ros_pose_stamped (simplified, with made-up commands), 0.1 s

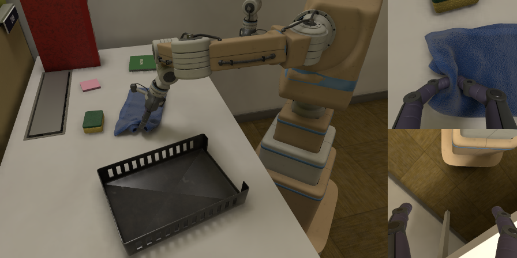R 336 -153 73, 0 0 -100, 0 100 0, 126, tips 0 -74 146, 0 74 147. L 492 417 24, 38 21 -90, 45 -89 -2, 4, tips 0 12 144, 0 -8 142. Camera -76 1031 672, 39 -67 -64, -86 -50 0
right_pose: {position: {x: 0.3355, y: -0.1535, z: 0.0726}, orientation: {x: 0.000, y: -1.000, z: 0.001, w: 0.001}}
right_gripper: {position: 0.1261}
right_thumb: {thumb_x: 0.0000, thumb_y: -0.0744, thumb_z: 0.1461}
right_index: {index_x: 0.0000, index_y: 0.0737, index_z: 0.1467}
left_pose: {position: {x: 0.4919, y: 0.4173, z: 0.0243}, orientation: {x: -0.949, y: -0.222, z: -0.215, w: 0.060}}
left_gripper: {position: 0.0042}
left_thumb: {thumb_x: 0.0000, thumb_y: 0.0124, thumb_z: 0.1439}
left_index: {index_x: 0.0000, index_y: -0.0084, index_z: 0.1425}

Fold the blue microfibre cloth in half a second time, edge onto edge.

right_pose: {position: {x: 0.3355, y: -0.1535, z: 0.0728}, orientation: {x: 0.000, y: -1.000, z: 0.001, w: 0.001}}
right_index: {index_x: 0.0000, index_y: 0.0736, index_z: 0.1468}
left_pose: {position: {x: 0.5002, y: 0.4036, z: 0.0590}, orientation: {x: -0.949, y: -0.221, z: -0.215, w: 0.062}}
left_gripper: {position: 0.0000}
left_thumb: {thumb_x: 0.0000, thumb_y: -0.0084, thumb_z: 0.1328}
left_index: {index_x: 0.0000, index_y: 0.0189, index_z: 0.1268}
